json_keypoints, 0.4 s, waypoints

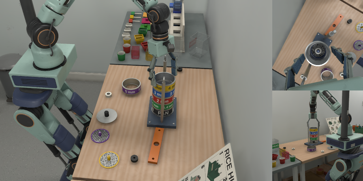R 552 -41 208, 12 -12 -98, -70 -72 0, 108. Base. Camera 568 -1011 934, -11 76 -64, 99 12 -2
{"arm": {"points": [537.5, -26.5, 326.6, 597.1, 4.6, 208.3, 507.6, -87.1, 208.5]}, "base": [0.0, 0.0, 0.000]}

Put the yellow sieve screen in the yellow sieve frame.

{"arm": {"points": [515.2, -61.2, 384.4, 558.3, -41.5, 265.7, 497.6, -105.4, 265.8]}, "base": [-0.1, -0.1, 0.000]}
